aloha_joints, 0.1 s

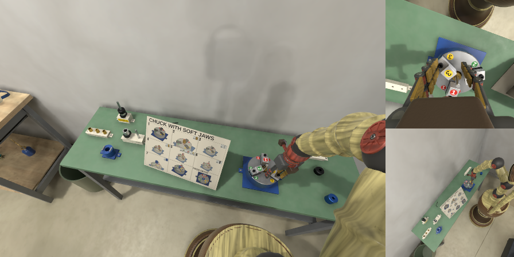R joints 16 -1 42 110 0 28 143, 440 -114 117, 2 0 -100, -36 93 -1, 59. Torso joints 319. Base. Camera 52 204 922, 57 13 -81, 21 -98 0
[0.274, -0.017, 0.731, 1.912, 0.005, 0.494, 2.495, 0.45, 0.319, 0.000, 0.000, 0.000]

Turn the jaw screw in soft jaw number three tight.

[0.312, -0.048, 0.739, 1.952, 0.010, 0.489, 2.462, 0.43, 0.320, 0.000, 0.000, 0.000]
